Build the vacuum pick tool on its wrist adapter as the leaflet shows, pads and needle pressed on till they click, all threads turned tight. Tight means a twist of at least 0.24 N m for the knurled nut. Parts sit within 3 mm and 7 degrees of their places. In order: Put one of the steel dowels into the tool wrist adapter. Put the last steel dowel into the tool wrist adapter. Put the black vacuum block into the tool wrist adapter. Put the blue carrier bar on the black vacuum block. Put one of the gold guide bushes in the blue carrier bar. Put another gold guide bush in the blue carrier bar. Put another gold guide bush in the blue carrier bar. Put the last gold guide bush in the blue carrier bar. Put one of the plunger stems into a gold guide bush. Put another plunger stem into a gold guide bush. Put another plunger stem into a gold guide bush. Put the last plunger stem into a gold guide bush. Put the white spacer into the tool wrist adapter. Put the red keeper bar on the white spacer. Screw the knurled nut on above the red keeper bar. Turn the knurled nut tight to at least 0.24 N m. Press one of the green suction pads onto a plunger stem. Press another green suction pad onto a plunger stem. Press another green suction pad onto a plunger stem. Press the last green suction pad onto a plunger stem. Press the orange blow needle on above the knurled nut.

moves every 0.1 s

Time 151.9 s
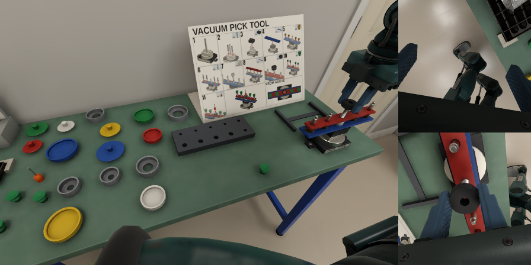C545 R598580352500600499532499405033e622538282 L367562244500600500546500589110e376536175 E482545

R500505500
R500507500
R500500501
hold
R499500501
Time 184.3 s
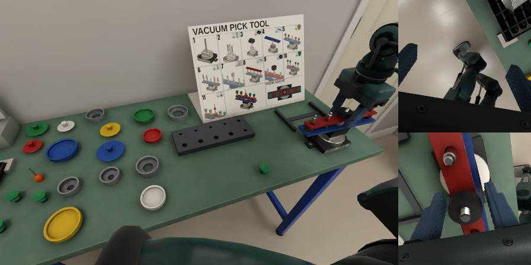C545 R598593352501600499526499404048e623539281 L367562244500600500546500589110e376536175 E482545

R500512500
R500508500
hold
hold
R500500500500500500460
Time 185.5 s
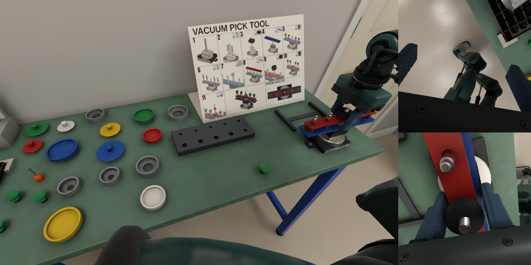C545 R598596352501600499528499404040e623539281 L367562244500600500546500589110e376536175 E482545

R500500501500496500500
R500500501500497500500
hold
hold
R500500500500501500510
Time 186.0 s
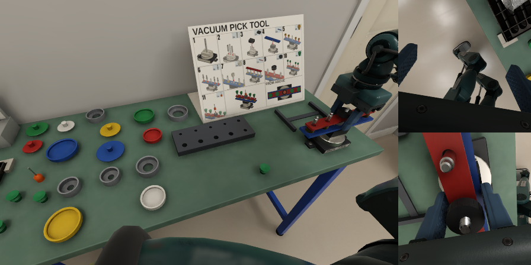C545 R598596352501600499532499405041e623540281 L367562244500600500546500589110e376536175 E482545

R500500500500501500506
hold
hold
R500499500
R500495500
R500491500
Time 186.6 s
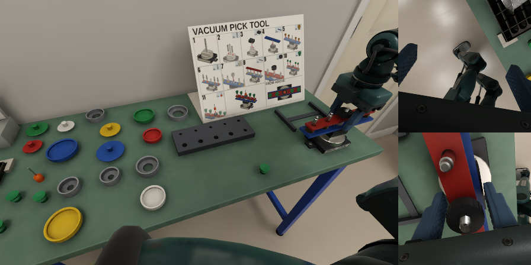C545 R598595352500600499531499405046e623539281 L367562244500600500546500589110e376536175 E482545

R500485500
R500483499
R500486500
R500491500
R500496500
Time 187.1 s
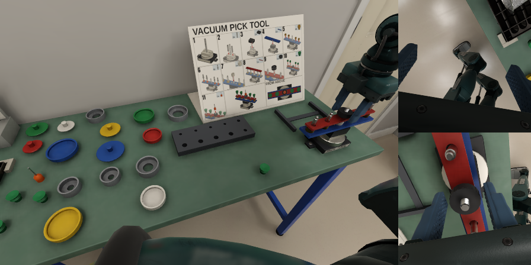C545 R598587352500600499531499405046e623539281 L367562244500600500546500589110e376536175 E482545

hold
R500500500
hold
R500500500500501500460
R500500500500507500460
R500500500500517500460
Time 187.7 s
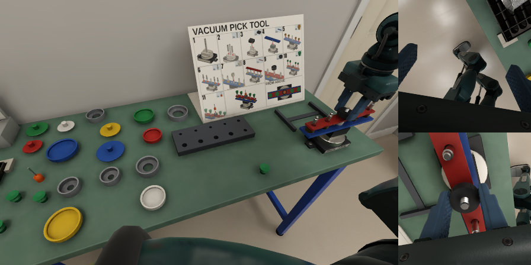C545 R598587352500600499527499404033e623539281 L367562244500600500546500589110e376536175 E482545

R500500500500533500500
R500500500500545500500
R500501500500551500500
R500501500500552500500
R500501500500552500500
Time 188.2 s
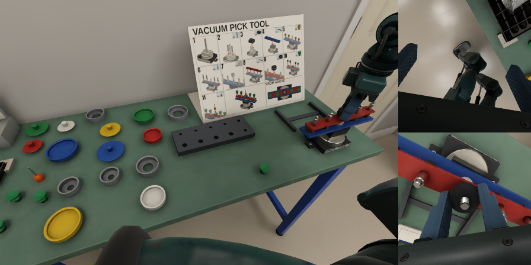C545 R598587352501600499441500420033e623539281 L367562244500600500546500589110e376536175 E482545

R500501501500552500500
R500501501500552500500
R500501501500552500500
R500501501500552500500
R501501501501552500500
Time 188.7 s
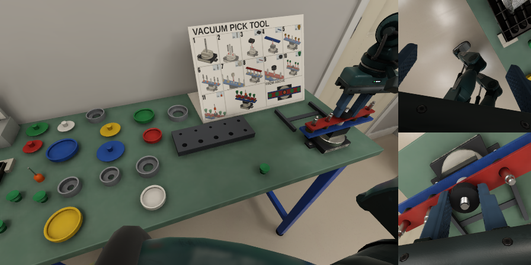C545 R598587352500600499400500505033e623539282 L367562244500600500546500589110e376536175 E482545

R501501501501551500500
R501501501500552500500
R501501501500552500500
R501501501500552500500
R501501501500552500500
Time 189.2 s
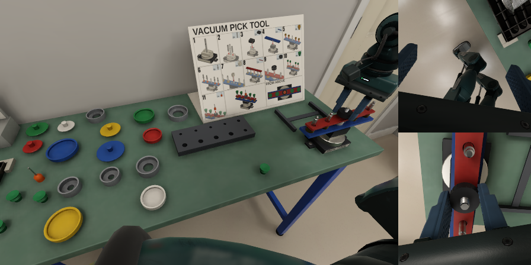C545 R598587352500600499449501586033e623539282 L367562244500600500546500589110e376536175 E482545

R501501501500552500500
R501501501500552499500
R501501500500552499500
R501501500500552500500
R501501500500552500500
